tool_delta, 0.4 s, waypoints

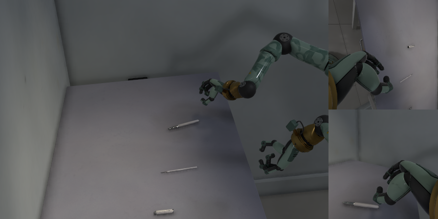R 51 912 1636, -73 67 15, -9 -30 95, 13, tips 14 21 91, 14 57 91, 5 37 62. L 189 874 1225, -78 19 60, 12 -89 44, 10, tips 14 -23 91, 14 -56 92, 6 -37 62. Camera 1022, -4 50 86, 100 8 0

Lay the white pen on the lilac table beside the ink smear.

R501499501500500500501t501500499i500500500m500500500 L500500500500500500501t500500500i500500500m500500500
